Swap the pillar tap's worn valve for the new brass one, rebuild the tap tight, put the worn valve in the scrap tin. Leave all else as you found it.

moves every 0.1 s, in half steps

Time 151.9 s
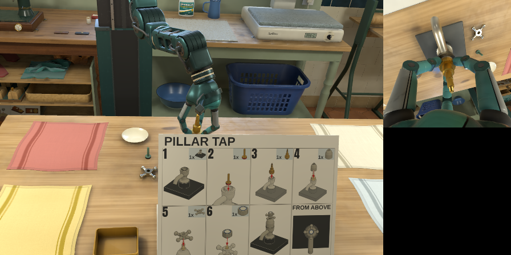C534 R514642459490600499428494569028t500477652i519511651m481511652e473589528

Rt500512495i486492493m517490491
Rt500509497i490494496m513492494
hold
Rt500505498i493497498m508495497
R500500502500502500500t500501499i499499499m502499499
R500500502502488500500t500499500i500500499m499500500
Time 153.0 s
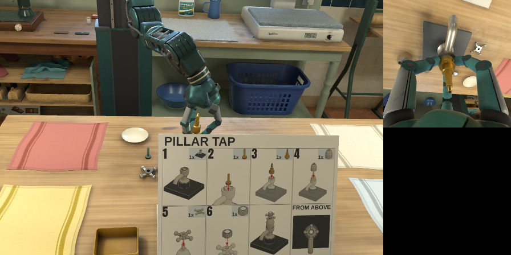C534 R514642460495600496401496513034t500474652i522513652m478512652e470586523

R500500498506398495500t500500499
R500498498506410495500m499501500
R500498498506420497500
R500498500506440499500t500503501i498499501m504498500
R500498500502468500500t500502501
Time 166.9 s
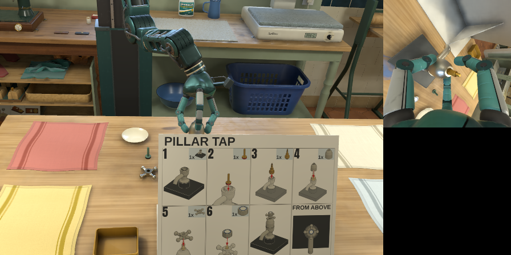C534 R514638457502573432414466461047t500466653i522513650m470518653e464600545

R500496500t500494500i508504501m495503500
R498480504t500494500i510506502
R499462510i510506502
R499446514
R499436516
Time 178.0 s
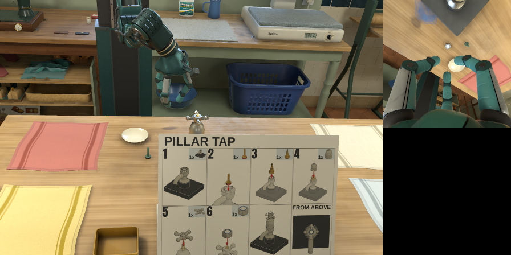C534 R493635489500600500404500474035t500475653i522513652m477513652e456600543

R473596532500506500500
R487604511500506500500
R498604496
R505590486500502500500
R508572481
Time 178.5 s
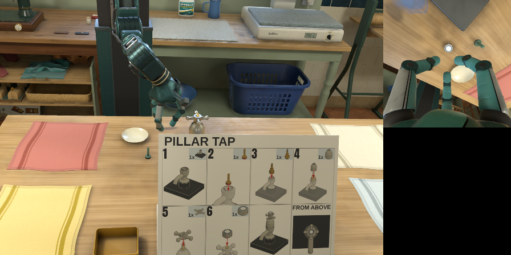C534 R489660492500600500403500478035t500475653i522513652m477513653e453603551

R509548483
R507530489
R503514492
R502508496
R502506498
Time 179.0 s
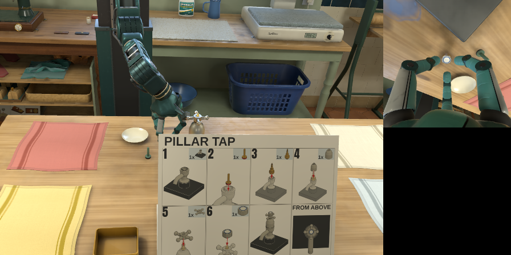C534 R491668489500600500402500478035t500475653i522513652m477513653e454602547

hold
hold
hold
R500512500
R502526500
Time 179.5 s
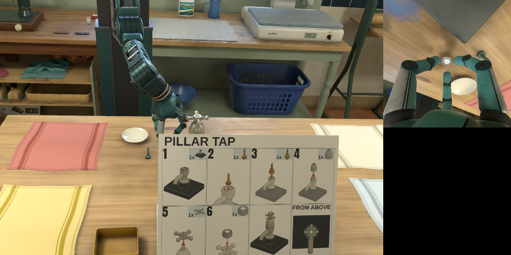C534 R491670489500600500402500478035t500475653i522513652m477513653e454602547

R504530498500500502500
R502526498
hold
R500504500t500503500i499499501m503499500
R500500500t500509500i494496501m507496500
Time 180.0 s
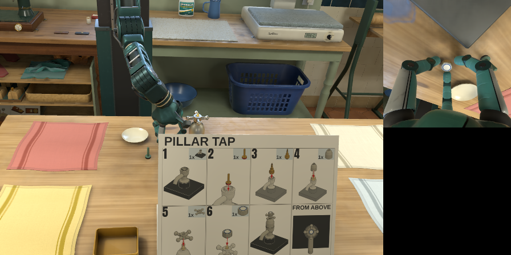C534 R492675488499600500403499478033t500476653i522513653m478512653e455601545

Rt500504500i497499500m503499500
Rt500505498i493496497m507496497
Rt500510495i486492493m514492493
Rt500512495i486492493m515491493
Rt500509497i490494496m511494496
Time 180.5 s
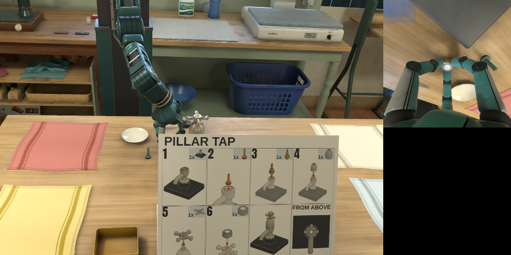C534 R491675488499600500403500478019t500483651i516509651m484509651e455602545

Rt500509497i489493495m512493495
Rt500509496i488493494m512493494
Rt500510496m513492493
Rt500510495i487493493
R500496500t500511495i487492493m514492492
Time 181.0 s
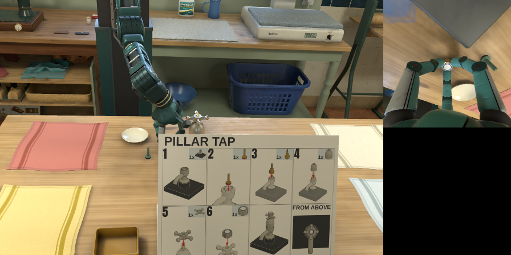C534 R491675488500600500403500478019t500483652i516509651m485509652e455602545

R500480500
R502460500498500498500i486492493m515492492
R504432500492496495500
R506410499483492491500t500512494i485491492m515491491
R506396499477488490500m516491491
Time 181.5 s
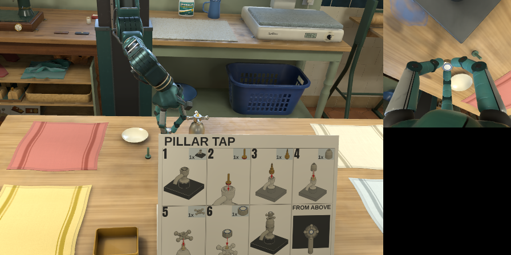C534 R493659488504600492403502474019t500483652i516509651m485509652e454603550

R510392497475486490500t500514493i483490490m518490489
R517392488479484490500
R524396476483484493500
R534404457494484499500m517490490
R543414442502482504500
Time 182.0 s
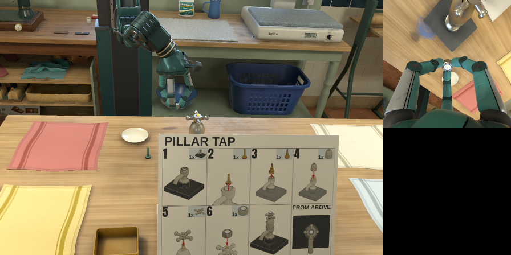C534 R499632481512597479408502460018t500483652i516509651m485509651e455602547

R552428429513484509500
R555438423519486514500
R555450423521486516500
R550462429521488514500
R537484447517490511500
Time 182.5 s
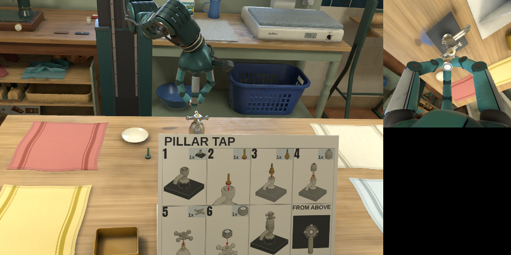C534 R512619463501600497414500449018t500483652i516509651m485509651e470581517

R523502466511494507500
R511512483
R503510494500498500500
hold
hold
hold
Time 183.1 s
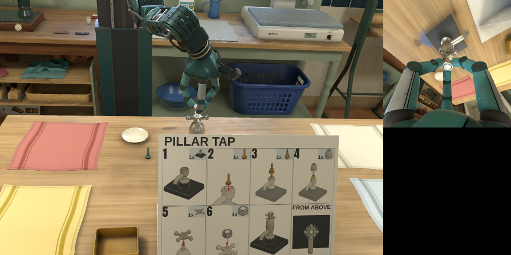C534 R514621459499600500415499447018t500483652i516509651m485509651e474572510

R500508500
R500516502
R500520502
R502516500500508500500
R500510500500546500500
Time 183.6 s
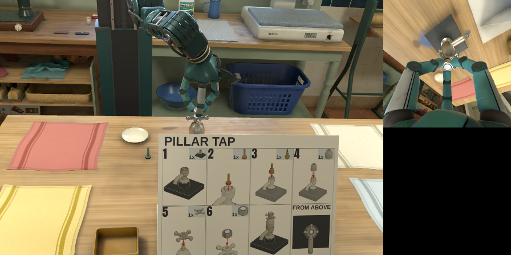C534 R514624459499600500414499449018t500483652i516509651m485509651e473573511

R500504500500588500500
R500504500500610500500
R500504500500616500500
R500504500500616500500
R500504500498608500500
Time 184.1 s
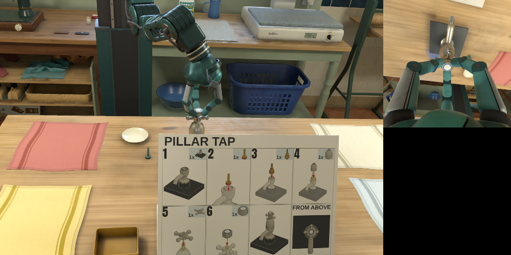C534 R514624459499600501407499536018t500483652i516509651m485509651e471585522

R500502500498570498500
hold
R500502500500506500500
hold
hold
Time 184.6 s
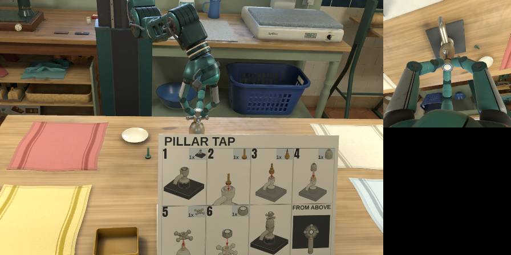C534 R514624459501600501422500563018t500483652i516509651m485509651e471588525

R498502500498502500500t500510495i487492493m513493493
R498502500498496500500t500503499i496497498m505497498
R498502500498460502500t500499500i501500500m499500500
R498502500500422502500t500499500i501501500
R498502500500402500500t500499500i501501500m498501500
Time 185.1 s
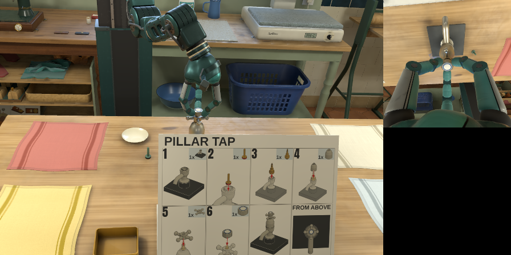C534 R514625459499600500408499540022t500480652i517510652m484509652e471586523

R498500498500398498500t500499500i502501500m498501500
R500498498500398498500t500499499
R500498500500398500500
R500498500500398500500i499500500
R502496500502404500500t500502501i499499501m501500501
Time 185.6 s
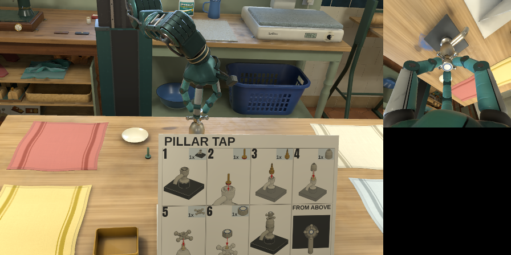C534 R514625459500600499413499451026t500479651i519511652m482510652e473575512

R502496500502438500500t500503501i497498501m503498501
R502498500500474500500
R500502500500494500500t500505500i495497500m504497500
R498500500500504500500t500504498i495497497m505497497
R498500498500542500500t500509495i488493493m512493493
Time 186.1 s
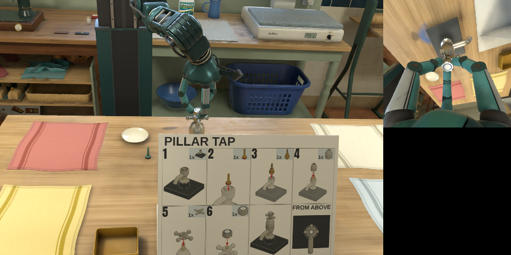C534 R514624459500600500429500429022t500482653i517510653m483510653e475568507

R500502498500582500500t500513493i483490490m517490490
R500500500500602500500t500511495i487493493m513493493
R498498500500606500500t500511495i486492493m514492492
R498500500500608500500t500513494i485491491m516491491
R500500500500608500500t500515493i483490490m518490489
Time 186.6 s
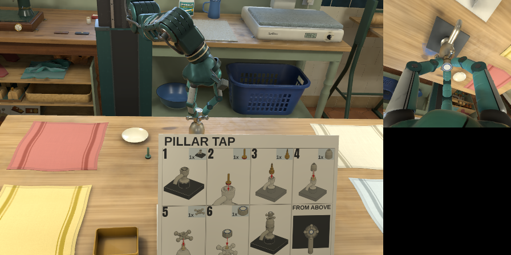C534 R514625459500600501400500506019t500482652i516509652m485509652e471583519

R500500500498606500500
R498498500498600500500t500511495i487492493m513492493
R500498500498566500500t500503499i496497498m505497498
R500500500500520500500t500499500i501500500m499500500
R498500500500464500500t500498500i501501500m499501500
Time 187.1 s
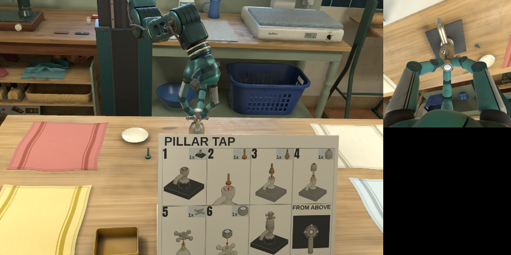C534 R514624459500600500425500566021t500481652i517510652m484509652e471588526

R498500500500420500500t500498500i501501500m498501500
R500500500500398500500t500498500i502501500m498501500
R500500500500392500500i502501500
R500500500500392500500
R500498500502394500500m499501500
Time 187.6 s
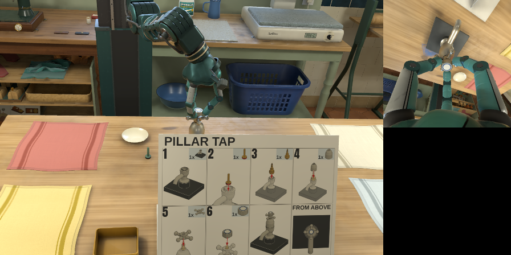C534 R514625459499600499401499488027t500478652i519511652m481511652e471581517

R500498500502394500500t500499500
R502498500502402498500t500503500i498499500m503499500
R502500500502436498500t500505500i496498500m504498500
R502498500500472500500
R500500500t500505500i496498500m504498500
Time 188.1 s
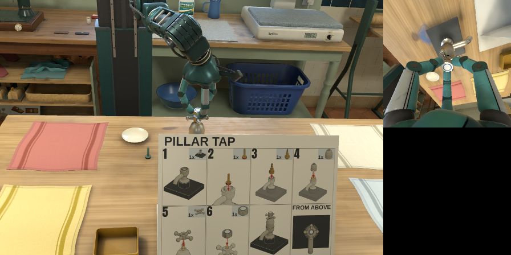C534 R514624459500600500430500429022t500481653i517510653m483510653e475568507

R498500500500504500500t500504498i496498498m505497497
R498500500500542500500t500509495i489494494m512493493
R498502498500582500500t500514492i482490489m519489488
R498500500500602500500t500515492i482490489
R498498500500606500500t500514493i483490490
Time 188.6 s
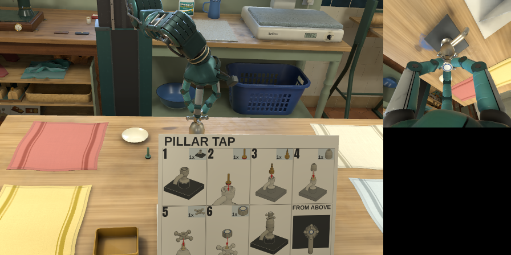C534 R514625459500600500405500468019t500483652i516509651m485509652e472577514

R498500500500608500500
R498500500500608500500
R498498502498608500500
R498498502498600500500t500511495i487493493m514492493
R500498500498564500500t500504498i495497498m505497498
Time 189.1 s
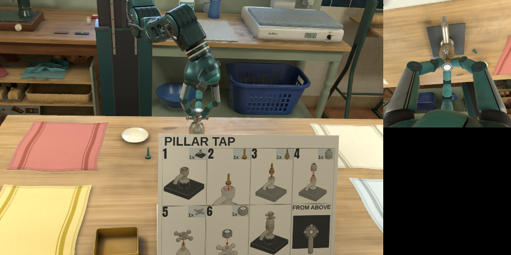C534 R514625459500600500419500558019t500483652i516509651m485509652e471588525

R500498500500520500500t500499500i501500500m499500500
R498500502500464500500
R498500500500420502500t500498500i501501500m499501500
R498500500500398500500t500498500i502501500m498501500
R500500498500394500500
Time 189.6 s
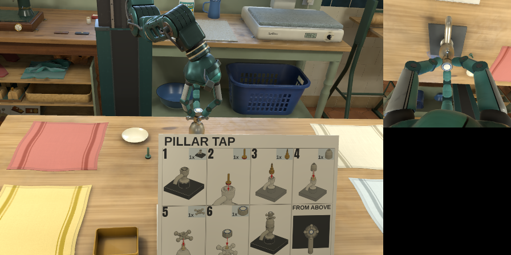C534 R514625459500600500403500526024t500479652i518510652m483510652e470585521

R500500500500394500500t500499499m498501499
R500498500500394500500
R500498498502394498500t500499500m499501500
R502498498502400498500t500502501i498499501m501499501
R502498500500436500500t500503501i496498500m502499501
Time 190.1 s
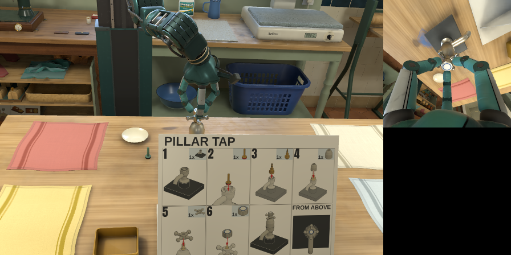C534 R514625459500600500422500438027t500478652i519511652m481511652e474570509

R502500502500472500500t500504500i496498500m503498500
Rt500505500i495497500m504498500
R498500500500504500500t500501500i499499500m502499500
R498500500500542500500t500505498i492495496m507496497
R498502500500582500500t500511494i485491491m514492492
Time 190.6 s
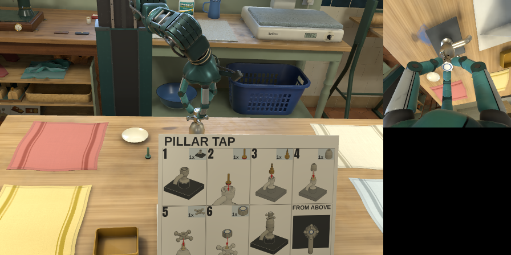C534 R514624459500600500428500431022t500481653i517510654m483510653e474570509

R498500500500602500500t500516492i480489488m519489489
R500500500500606500500m517490489
R500500500500608500500m517490490
R500498502500608500500i482490489
R500498502500608500500
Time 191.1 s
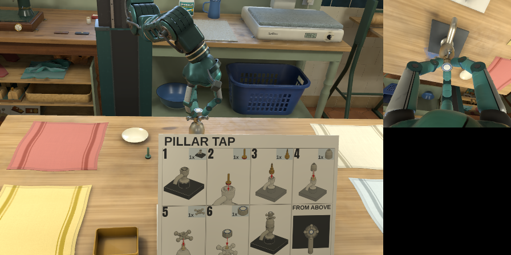C534 R514625459500600500403500525019t500482652i515509652m485509652e470585521

R500500500498600500500
R500498500498564500500
hold
Rt500513494i485491492m514492493
Rt500510495i488492493m511494494
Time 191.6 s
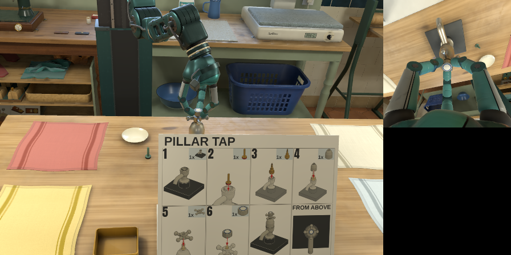C534 R514625459500600500426500567019t500482652i515509652m485509652e471588526

hold
Ri488492493
Rt500505498i494496497m506496497
R500500500500502500500t500501500i499500500m500500501
R500500500500480500500t500499500i501500500m499500500
R500500500500438500500t500498500i501501500m499501500
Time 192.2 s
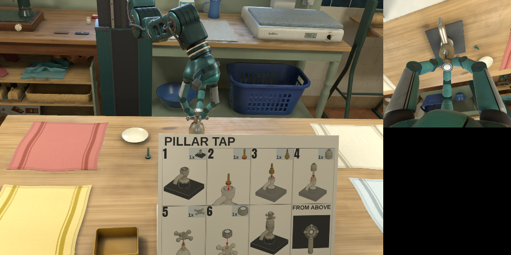C534 R514625459500600500419500559022t500480653i517510653m483510653e471588526

R498500500500406500500t500498499i501501499m498501499
R500500500500396500500t500498500i502501500m498501500
R500500498502394500500t500497500i502501500m497501500
R500500498502394500500t500498500i502501500
R500498498500394498500
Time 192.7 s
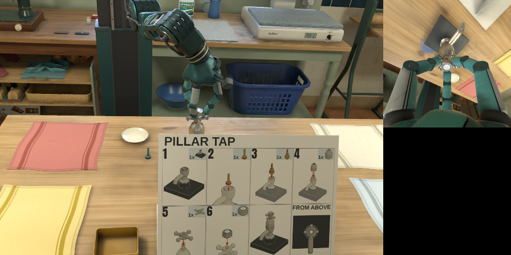C534 R514625459499600500405499470029t500477652i519511652m481511652e471579515

R500498500500394498500i501501500
R500498500502416500500t500505500i496498500m504498500
R502498500502456500500
R502500500500486500500
Rt500499500i496498500m504498500
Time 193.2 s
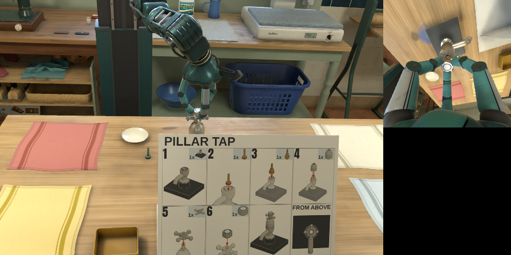C534 R514625459500600500430500428023t500480653i517510653m483510653e475568507

R500500500500522500500t500505498i494496497m507496497
R500500500500562500500t500511495i487492493m513492493
R500502500500594500500t500516492i481489488m519489488
R498500502500606500500t500515493i482490489
R498500502500608500500
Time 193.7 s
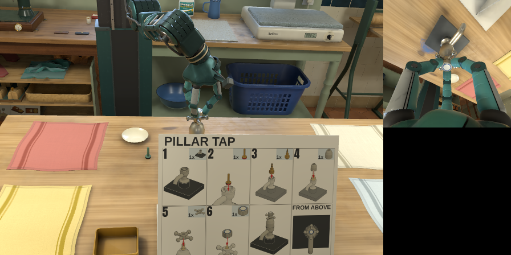C534 R514625459500600500401500487019t500482652i515509652m485509652e471579515

R500500502500606500500
R500500502500606500500m517490490
R500500502498608500500
R500500500498584500500t500507497i491495496m509495496
R500498500498544500500t500501500i500500501m501500500
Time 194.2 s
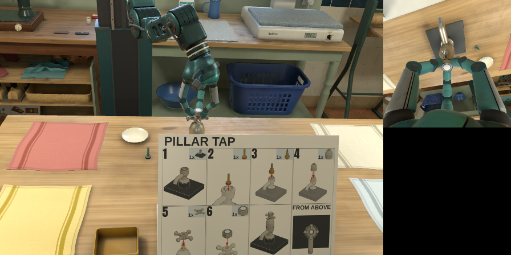C534 R514625459501600500424501565020t500482652i515509652m484509652e471588526

R500500500500492502500t500499500i501500500m499500500
R500500500500440502500t500498500i501501500m499501500
R498502500500406500500t500498499i501501499m498501499
R500500498500394500500t500498499i502501499
R500500498500394500500
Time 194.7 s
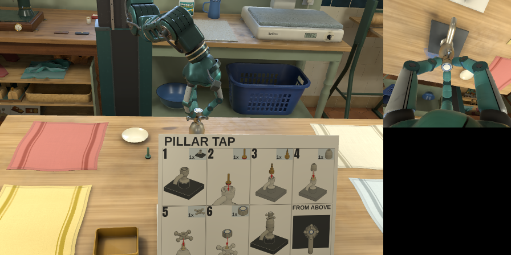C534 R514625459499600500400499507025t500478652i518510652m482510652e470584520

R500498500500394500500t500499500m498501500
R500500500502394500500
R500498498502394500500t500499501i501501501m498501501
R500498500502416498500t500503501i497498501m503498501
R502498500500456498500
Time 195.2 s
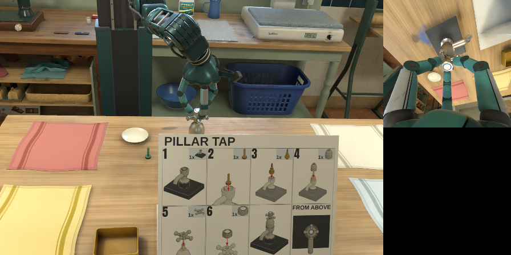C534 R514625459500600500426500433028t500478652i519511652m481511652e474569508

R500500500500486500500t500505500i496498500m504498500
R500500500500496502500t500505500i495497500m505497500
R500500500500522500500t500505497i493496496m507496496
R500500500500564500500t500510495i485492492m514492492
R498502500500594500500t500513493i483490489m517490489
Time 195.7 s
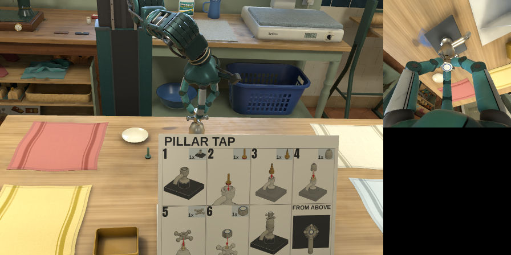C534 R514625459500600500418500443020t500481652i516509652m484509652e474572510

R500500500500604500500t500511495i486492492m514492492
R500498502500608500500t500512494i485491491m515491491
R500498502498608500500t500514493i483490490m517490490
R500498500498606500500i482490489
R500498500500606500500
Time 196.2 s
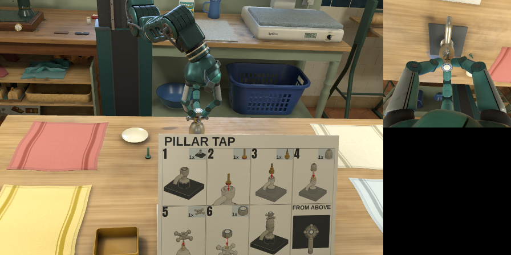C534 R514625459500600500410500543019t500482652i515509652m485509652e470586522

R500498500500584498500t500507497i491495495m509495495
R500498500498546498500t500499500i500500501m501500500
R500498500498492500500i501501500m499500500
R500500500500438502500t500498500i501501500m499501500
R500500500500406502500t500498500i501501499m498501500
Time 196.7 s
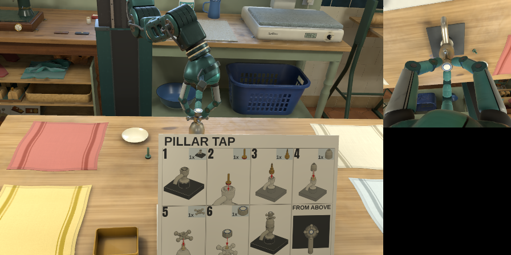C534 R514625459500600500410500544023t500480652i517510652m483510652e471587525

R500500500500394500500t500498500i502501500
R500500500502394500500
R500500500502394500500i502501500m498501500
R500500500500394500500t500499500
R500500500500394498500
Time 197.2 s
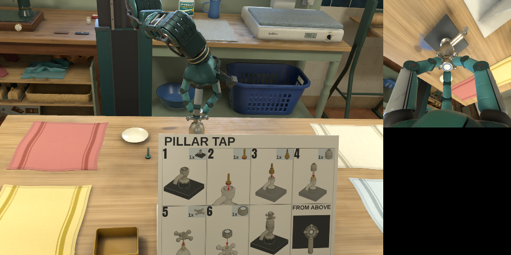C534 R514625459499600499408499461028t500478652i519511652m481511652e472576513

R500498500502416498500t500504500i496498500m504497500
R500498500502456500500
R500500500500486500500
R500500500500496500500t500501500i499499500m501499500
R500500500500520500500t500505498i492496496m508495496
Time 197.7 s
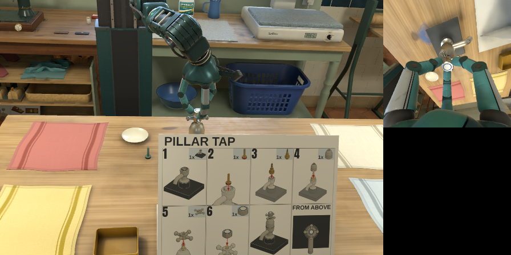C534 R514625459500600500430500429023t500480653i517510653m483510653e475568507

R500500498500562502500t500511495i485491492m515491492
R500500500500596500500t500513494i483490490m517490490
R500500500500606500500t500513494
R500500500500606500500t500514493i483490490m518490489
R500500500498608500500
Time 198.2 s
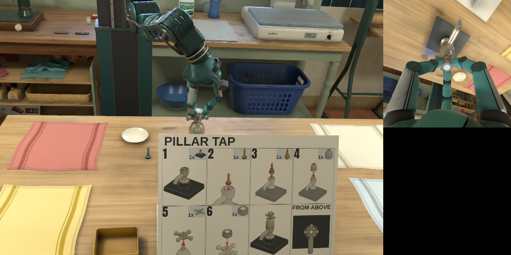C534 R514625459500600501400499506019t500482652i515509652m485509652e471581517

R500500500498608500500
R500498500498606500500
R500498500500584498500
R500498500498544498500
hold
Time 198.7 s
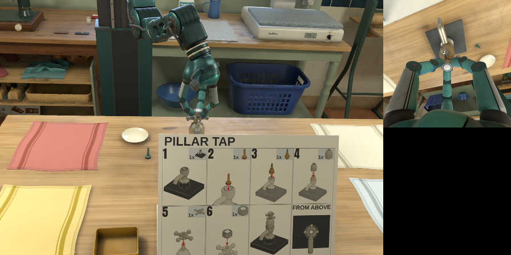C534 R514625459501600500426501567019t500482652i515509652m485509652e471588526

hold
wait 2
Rt500507497i491495496m509494496
R500498500502496500500t500499500i499500500m501500500
R500500500502460500500i501500500m499500500
R498500500500420502500t500499500i501501500m499501500
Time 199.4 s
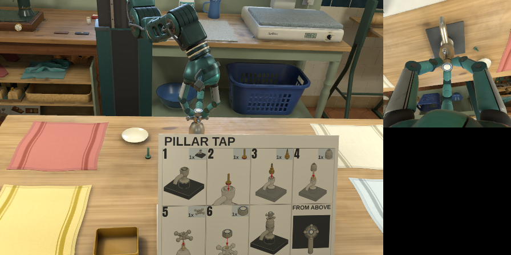C534 R514625459500600500419500559022t500480652i517510653m484509653e471588525

R498500500500398500500t500499499i501501499m498501499
R500500498500394500500t500498499i502501499
R500500498502394500500
R500500500502394500500
R500500500500394498500t500499501i501501501m498501501
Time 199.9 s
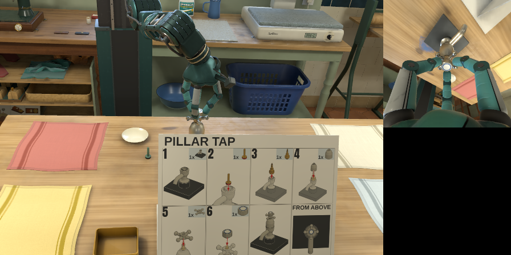C534 R514625459499600500405499470027t500478651i519511651m482510652e472577514

R502498500500400498500t500500501i499500501m501499501
R502498500502436500500t500502501i497499501m503498501
R502498500502474500500t500504500i496498500
R500500500500494500500t500504500i496497500m505497500
R498498500500504500500t500504500i496498500m501499499
